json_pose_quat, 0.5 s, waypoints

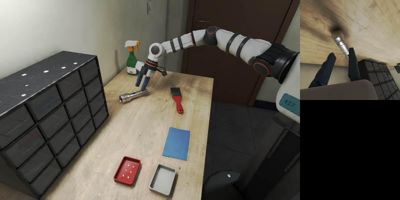R 437 -533 56, 43 7 -90, -15 99 1, 45. Camera 721 165 534, -34 -73 -59, -90 43 0
{"arm": {"position": [0.437, -0.533, 0.056], "rotation": [0.221, -0.074, 0.972, 0.019], "gripper": 0.045}}

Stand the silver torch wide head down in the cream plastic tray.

{"arm": {"position": [0.448, -0.531, 0.019], "rotation": [0.226, -0.074, 0.971, 0.019]}}
